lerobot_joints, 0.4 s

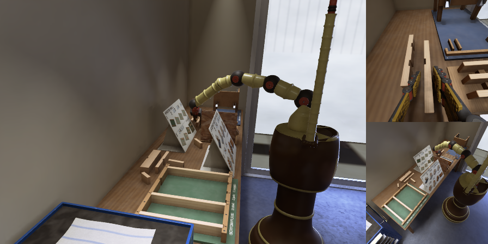R joints 5 70 5 54 -62 52 -68, 862 -272 842, 17 -72 -68, -97 -23 1, 34. Torso joints 245. Base. Camera -26 1722 1506, 44 -85 -30, -88 -47 2
{"j1.pos": 5.4, "j2.pos": 70.2, "j3.pos": 5.3, "j4.pos": 53.9, "j5.pos": -61.8, "j6.pos": 52.2, "j7.pos": -67.9, "grip.pos": 26, "t1.pos": 244.7, "forward.pos": 0.0, "left.pos": 0.0, "turn_left.pos": 0.0}

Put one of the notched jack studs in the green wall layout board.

{"j1.pos": 5.4, "j2.pos": 70.5, "j3.pos": 5.5, "j4.pos": 53.8, "j5.pos": -62.1, "j6.pos": 52.0, "j7.pos": -67.5, "grip.pos": 6, "t1.pos": 244.7, "forward.pos": 0.0, "left.pos": 0.0, "turn_left.pos": 0.0}
